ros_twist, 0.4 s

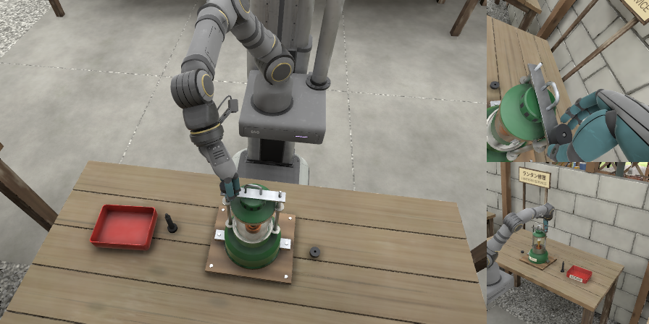R 548 -57 292, -1 -2 -100, 82 57 -2, 33, tips 12 17 104, 18 62 106, 3 62 105. Base. Camera 907 44 868, -59 -11 -80, -15 99 -2

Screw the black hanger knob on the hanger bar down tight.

twist: {linear: {x: 0.000, y: -0.003, z: 0.000}, angular: {x: 0.01, y: 0.01, z: 1.65}}
gripper: {position: 0.021}
thumb: {thumb_x: 0.000, thumb_y: 0.012, thumb_z: 0.000}
index: {index_x: 0.000, index_y: -0.020, index_z: 0.000}
middle: {middle_x: 0.000, middle_y: -0.016, middle_z: 0.000}
cmd_vel: {linear: {x: 0.000, y: 0.000}, angular: {z: 0.000}}
